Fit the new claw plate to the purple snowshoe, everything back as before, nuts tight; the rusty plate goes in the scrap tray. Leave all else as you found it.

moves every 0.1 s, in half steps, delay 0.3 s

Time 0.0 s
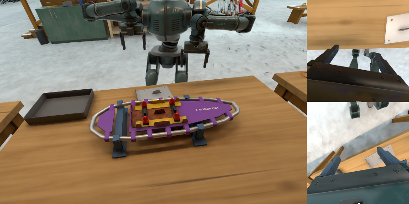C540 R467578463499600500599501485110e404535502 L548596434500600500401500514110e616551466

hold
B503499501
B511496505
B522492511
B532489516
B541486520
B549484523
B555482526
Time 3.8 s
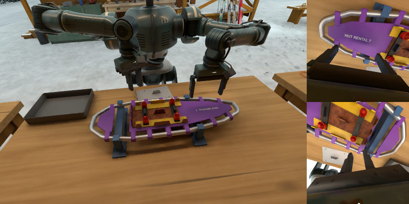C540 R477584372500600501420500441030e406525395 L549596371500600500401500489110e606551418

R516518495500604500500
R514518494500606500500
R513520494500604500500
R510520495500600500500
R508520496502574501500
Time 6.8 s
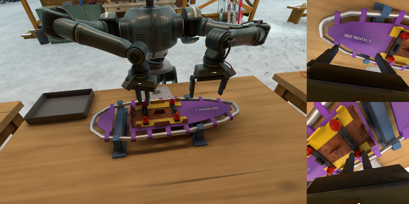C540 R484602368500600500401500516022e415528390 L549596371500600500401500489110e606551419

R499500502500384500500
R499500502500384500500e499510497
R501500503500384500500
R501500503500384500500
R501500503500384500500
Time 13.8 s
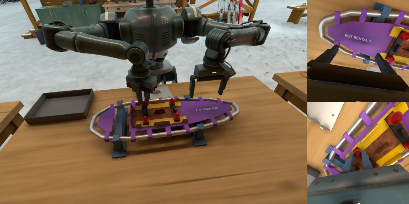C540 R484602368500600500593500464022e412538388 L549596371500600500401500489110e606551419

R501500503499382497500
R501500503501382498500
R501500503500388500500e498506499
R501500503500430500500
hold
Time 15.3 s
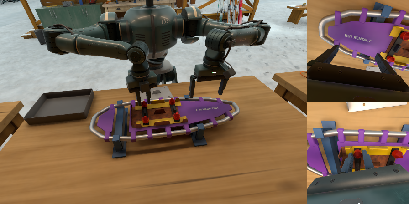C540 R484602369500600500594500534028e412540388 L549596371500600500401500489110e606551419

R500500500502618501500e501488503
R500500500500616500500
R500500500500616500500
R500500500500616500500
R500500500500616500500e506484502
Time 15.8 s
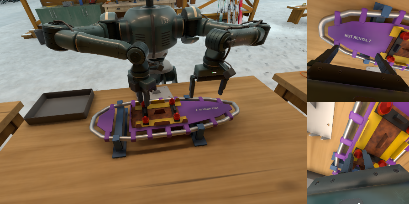C540 R484602369500600500571500430028e413537388 L549596371500600500401500489110e606551419

R500500500502618501500
R500500500502618501500
R500502500500618500500
R500500500500616500500e505482504
R500498500500616500500
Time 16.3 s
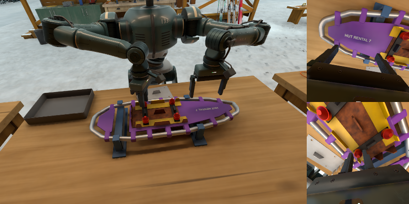C540 R484602369500600500468500405028e413534389 L549596371500600500401500489110e606551418

R500500500502616501500
R500500500502618501500
R500500500500618500500e509478505
R500500500499618502500
R500500500502616501500
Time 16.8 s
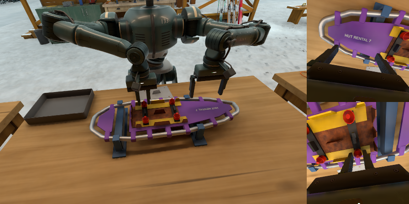C540 R484602369500600500400500498028e414530390 L549596371500600500401500489110e606551418

R500500500502600501472
R500500500500518500500
R499500502500430500500e499508497
R499500502500390500500
R499500502500380500500
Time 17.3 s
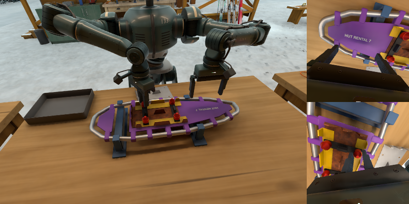C540 R484602368500600500442500581024e416525391 L549596371500600500401500489110e606551419

R499500502500380500500
R499500502498380499500
R499500502499382497500e494514498
R499500502501382498500
R499500502500382500500
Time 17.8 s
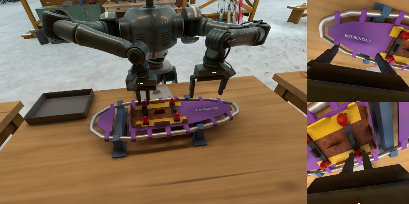C540 R484602368500600500400500492024e415529390 L549596371500600500401500489110e606551419

R501500503500382500500
R501500503500382500500e497512497
R501500503500382500500
R501500503500382500500
R501500503501382498500
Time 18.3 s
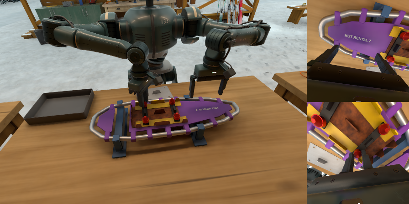C540 R484602368500600500464500407024e413534389 L549596370500600500401500489110e606551418

R501500503501382498500e496510499
R501500503500382500500
R501500503498382499500
R501500503501382498500
R501500504501382498500e498508499
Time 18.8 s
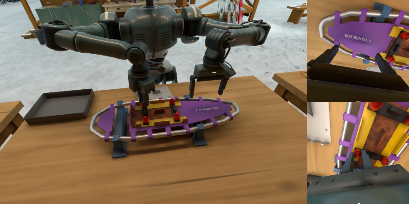C540 R484602368500600500568500427024e413537388 L549596371500600500401500489110e606551418

R501500504501384498500
R501500504501382498500
R501500504501382498500
R501500504501382498500e498508499
R499500504500390500500
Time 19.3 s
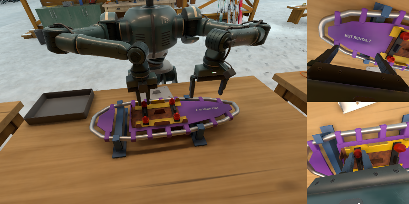C540 R484602368499600500596501529024e412540388 L549596371500600500401500489110e606551419

R499500504500430500500
hold
hold
hold
R500500500500500500500
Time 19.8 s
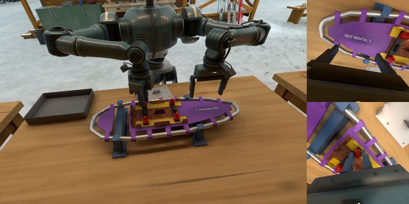C540 R484602368500600499539501592024e412542388 L549596371500600500401500489110e606551419

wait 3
R499500502502550501510
R499500502502600501504
R499500502502614501500
R500500500500616500500e499488502
R500500500500618500500
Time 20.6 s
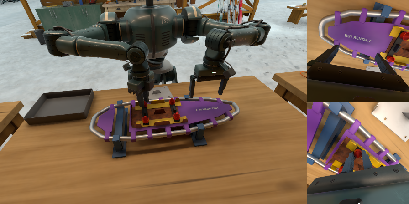C540 R484602368500600500562500579028e412542388 L549596371500600500401500489110e606551419

R500500500502618501500
R500500500502616501500
R500500500500616500500e501486503
R500500500500618500500
R500500500500618500500
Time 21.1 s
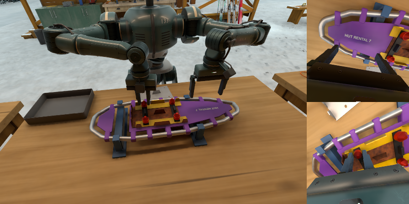C540 R484602369500600500598500479028e412540388 L549596371500600500401500489110e606551419

R500500500500616500500
R500500500502616501500e501484503
R500500500502618501500
R500500500500618500500
R500500500500616500500
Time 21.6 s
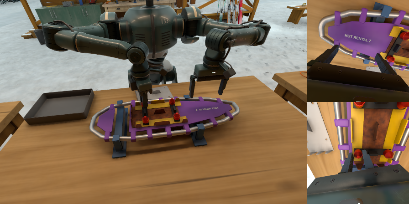C540 R484602369500600500534500406028e412537388 L549596371500600500401500489110e606551419

R500500500500616500500
R500500500502616501500e505482504
R500500500502616501500
R500498500499616502500
R500500500500618500500
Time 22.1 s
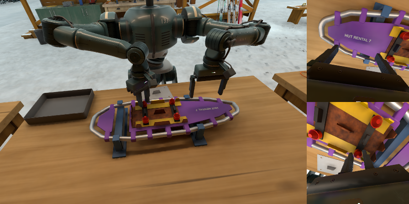C540 R484602369500600500423500437028e413534389 L549596371500600500401500489110e606551419

R500500500500616500500
R500502500502616501500e507480504
R500500500502618501500
R500500500502600501472
R500500500500516500500
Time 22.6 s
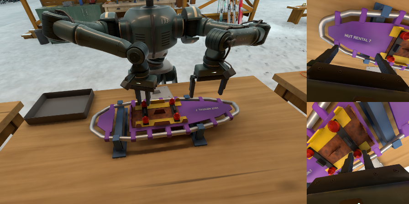C540 R484602369500600500409500542028e414529390 L549596371500600500401500489110e606551419

R497500501500428500500
R497500501500390500500
R497500501498384499500e497512497
R500500500498382499500
R500500500498382499500
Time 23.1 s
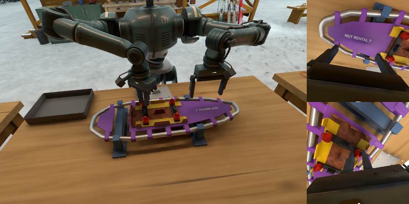C540 R484602368500600500423500564022e415528390 L549596371500600500401500489110e606551419

R500500500498384499500
R500500500500384500500
R500500500500382500500e494512498
R502500501499382497500
R502500501501384498500
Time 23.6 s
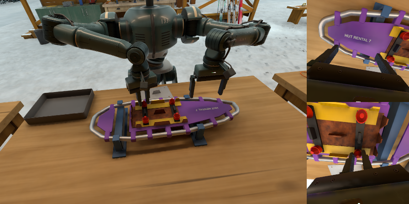C540 R484602369500600500414500449022e414532389 L549596371500600500401500489110e606551418

R502500501500384500500e499512497
R501500503499382497500
R501500503501382498500
R501500503500382500500e498506499
R501500503500384500500
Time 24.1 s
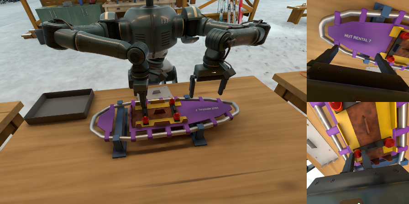C540 R484602368499600500497500400022e413536388 L549596371500600500401500489110e606551418

R501500503500384500500
R501500504501382498500
R501500504501382498500e498506499
R501500504501384498500
R501500504501382498500
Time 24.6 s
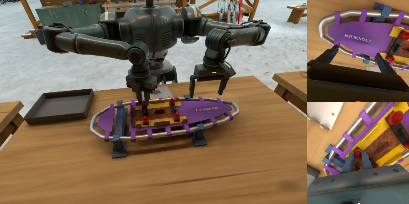C540 R484602368499600500589500454022e412539388 L549596371500600500401500489110e606551419

R501500504500382500500
R499500504500382500500
R499500504500390500500e496504501
R499500504500432500500
R499500504500476500500
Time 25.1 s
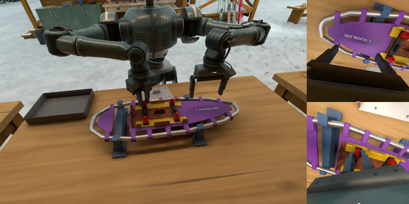C540 R484602368500600499573500569022e412542388 L549596371500600500401500489110e606551419

hold
hold
R500500500500500500500
hold
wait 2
R499500502500548500510
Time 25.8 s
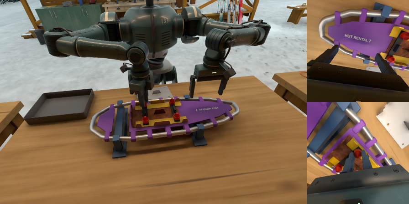C540 R484602368500600500538500593022e412542388 L549596371500600500401500489110e606551419

R499500504502594501506
R499500502502608501500
R500500500500608500500
R500500500500608500500e499488502
R498500499502610501500
R500500500502608501500
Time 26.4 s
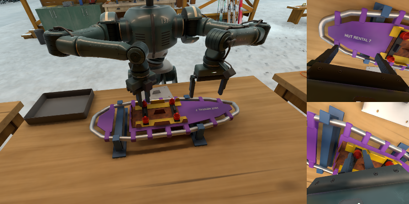C540 R484602369500600500582500558028e412542388 L549596371500600500401500489110e606551419

R500500500500608500500
R500500500500610500500e501486503
R500500500500608500500
R500500500502608501500
R500500500502610501500
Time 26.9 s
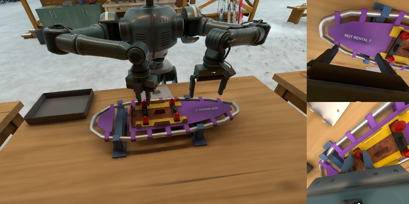C540 R484602369500600500595500469028e412540388 L549596371500600500401500489110e606551419

R500500500500610500500
R500500500500608500500e501484503
R500500500500608500500
R500500500500608500500
R500502500502608501500
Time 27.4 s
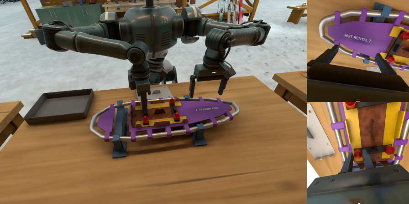C540 R484602369500600500520500402028e412537388 L549596371500600500401500489110e606551419

R500500500502608501500
R500498500500608500500e505482504
R500500500500608500500
R500500500502608501500
R500500500502608501500
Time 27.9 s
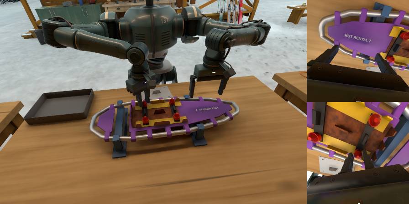C540 R484603369500600500426500433028e413534389 L549596371500600500401500489110e606551419

R500500500500608500500
R499500502502608501500e507480504
R500500500502608501500
R500500500499608502500
R500500500499610502500
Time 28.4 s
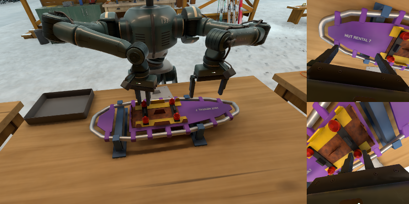C540 R484602369501600500408501539028e414530390 L549596371500600500401500489110e606551419

R500500500502592501472
R500500500501512498500
R499502502500428500500
R499500502500390500500
R499500502500382500500e495514496
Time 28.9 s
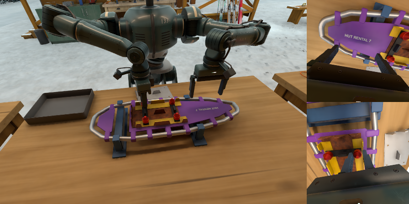C540 R484602368500600500483500599024e416525391 L549596371500600500401500489110e606551419

R499500502500382500500
R499500502498380499500
R499500502498380499500
R499500502500382500500
R499500502500382500500e494512498
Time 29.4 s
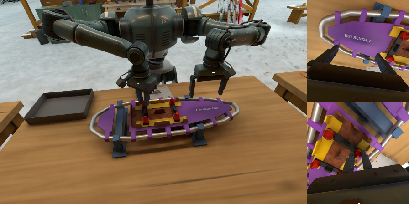C540 R484602368500600500412500547022e415529390 L549596371500600500401500489110e606551419

R499500502501382498500
R499500502501382498500
R499500502500382500500
R501500503500382500500e496510499
R501500503501382498500
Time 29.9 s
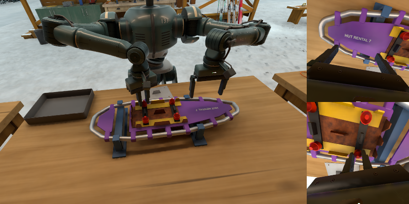C540 R484602368500600500420500440022e413534389 L549596371500600500401500489110e606551419

R501500503501382498500
R501500503501382498500e498506499
R501500503501382498500
R501500503501382498500
R501500503501382498500
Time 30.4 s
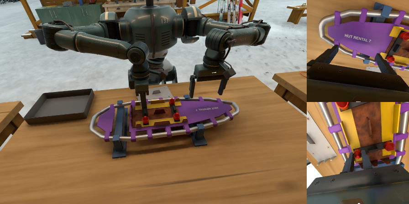C540 R484602368499600500519500402022e413537388 L549596371500600500401500489110e606551419

R501500503499382497500
R501500503501382498500e494510500
R501500503501384498500
R499500502501384498500
R499500502500384500500e496504501
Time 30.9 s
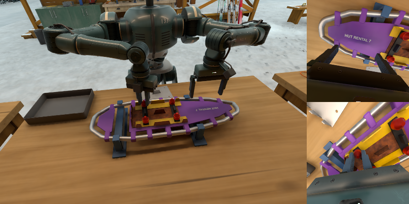C540 R484602368499600500597501475022e412540388 L549596371500600500401500489110e606551419

R501498503500382500500
R501494503500390500500
R499496502500434500500
R499498502500478500500
R500498500500496500500
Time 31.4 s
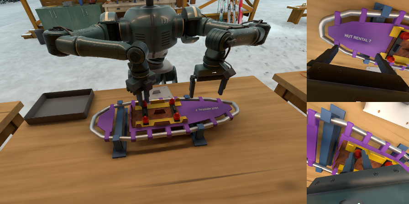C540 R484602368500600500564500577022e412542388 L549596371500600500401500489110e606551419

hold
R500496500 L500498500500502500460
R500484500 L495490496500514500460
R497470501500504500500 L490482493500530500460
R480456498500526500500 L481480488500558500460
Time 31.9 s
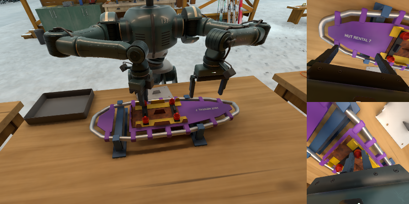C540 R484601368500600500539500592022e412543388 L549596371500600500401500489110e606551419

R461448492500554500500 L474484483500584500460
R440462489500576500500e452476525 L470488482500594500460
R428482488502590501500e444480530 L473490481500596500461
R423496486502598501500 L471490480500596500500
R423504486502598501500 L469492480500596500500e471492478
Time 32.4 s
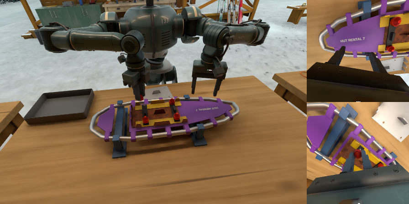C540 R480592368500600499557500582022e408538390 L545592368499600500405500531068e602550415

R423510486500598500500 L469496480500598500500e473490481
R423514486500598500500 L471498480500598500500
R423518486500598500500 L471498480500596500500
R425522486502598501500 L469498480500596500500
R424524488502598501500 L469500480499598502500
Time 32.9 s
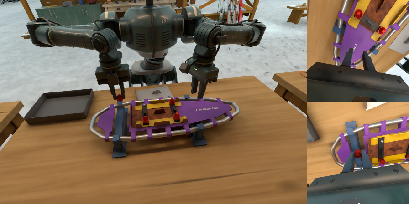C540 R459591364500600500600500505022e392537399 L536590362500600500468500595029e594548409

R425524486499598502500e464508535 L471500480499596502500e469496484
R426526487499596502500e468508534 L471500480500596500500e469492484
R428528488500598500500e471512533 L469502480500598500500e469496486
R428532488500598500500 L469506480500598500500e465498485
R429530486500598500500 L471506480499596502500
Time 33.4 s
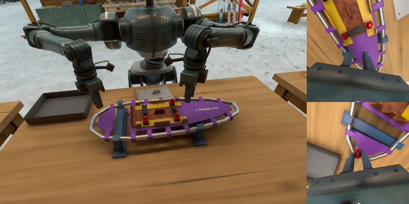C540 R437597361500600500562500422022e380541409 L528590357500600500556500583029e585548403

R429532486500598500500 L471508480499596502500
R428536488500598500500 L473514481500592500500
R432540489500598500500 L479518487500564500500
R435540488500596500500 L490518493500534500500
R442544490500586500500e492510512 L497510497
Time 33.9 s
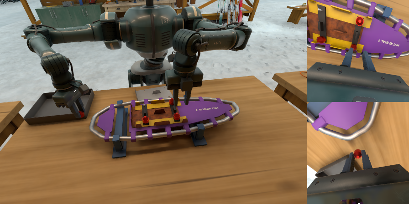C540 R417606357500600500473500404022e372545418 L519591351500600501600500504029e576548399

R451544491500572500500e496504507
R466536493500542500500 L500500500497500501500
R484526499 L500500500
R496512501 L500500500500500500500
hold
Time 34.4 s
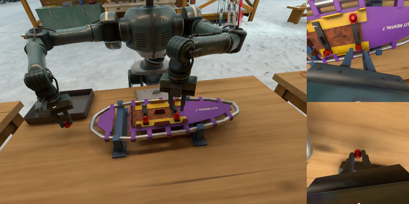C540 R400617355500600500410500456022e369548422 L516594349501600501596500472029e572550398

hold
hold
hold
R501508498 L503512499500498500500
R501516498 L505526497500496500500
R500516500 L504530499
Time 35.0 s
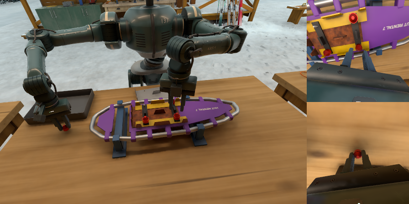C540 R398621355500600500408500462022e369549422 L516595349500600500596500472029e573550398

R500510500 L502526501
L500520500
L500518500
L500514500
L500508500500500500471
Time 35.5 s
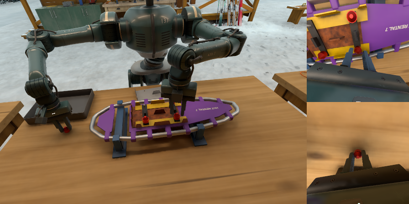C540 R398623354500600500408500462022e370550421 L517601349500600500596500474029e573553398

hold
hold
hold
L498502499500492500500
L498502499500454500500e500496500
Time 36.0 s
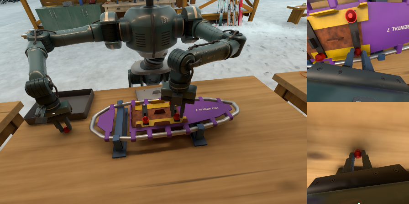C540 R398623354500600500408500462022e370550421 L517603349500600500596500473023e574555399

L498500499500412500500
L498500499500394500500
L501500498500392500500e500502500
L501500498500392500500
L501500498500390500500
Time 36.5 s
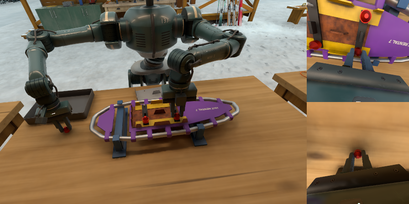C540 R398623354500600500408500462022e370550421 L517603349500600500598500518022e573554398

L501500498500390500500e502498501
L500500500500392500500
L500500500500392500500
L502500501501392498500
L502500501501392498500
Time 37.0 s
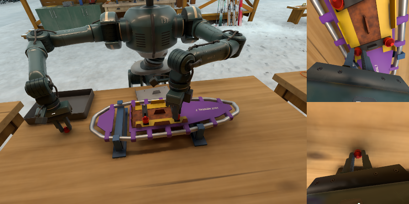C540 R398623354500600500408500462022e370550421 L517603349500600500534500594022e573555398

L502500501501392498500e500498500
L502500501501390498500
L501500503501390498500
L501500503501392498500
L501500503501392498500
